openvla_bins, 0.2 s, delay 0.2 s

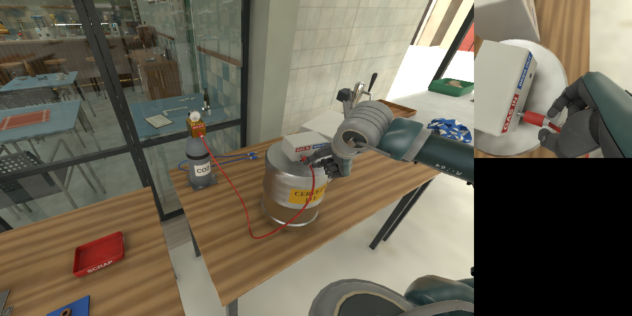R 216 17 576, -54 33 77, 84 23 49, 9, tips 16 30 124, 16 63 125, 7 45 63, -10 43 56, -22 42 51. Base. Head -44 36. Camera 667, 0 -81 -59

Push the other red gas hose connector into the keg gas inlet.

128 128 129 128 128 128 26 128 128 128 128 128 128 128 127 132 128 127 132 129 127 131 128 128 128 128 128
